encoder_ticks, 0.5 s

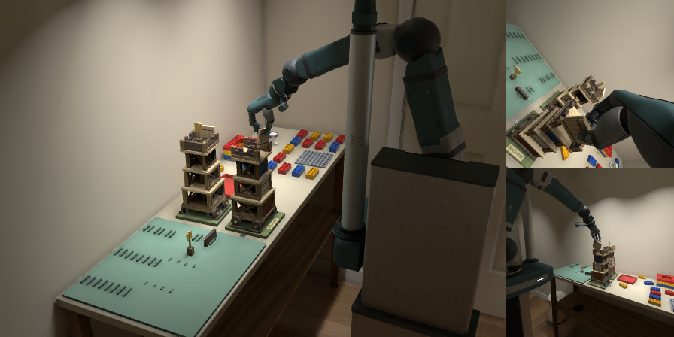R joints -76 11 106 23 -21, 195 541 340, 23 4 -97, -4 100 3, 5, tips 14 36 125, 21 56 125, 4 56 125. Torso joints 676. Base. Camera -1102 -142 931, 78 44 -44, 47 -88 -3
1186,2168,3252,2310,1813,5,14,36,125,21,56,125,4,56,125,676,0,0,2048

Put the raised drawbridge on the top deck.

1185,2160,3241,2328,1814,0,16,47,121,21,50,123,4,52,124,677,0,0,2048
